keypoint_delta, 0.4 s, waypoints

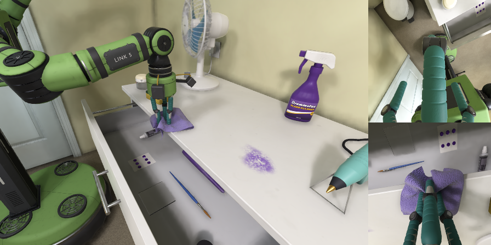R -56 291 494, 3 100 2, -83 2 55, 22. L -349 -46 890, 0 100 0, 56 0 -83, 102. Camera 515, 1 52 85, 100 -3 0

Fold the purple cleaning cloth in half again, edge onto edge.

R492505496533499476462500523 L499500500
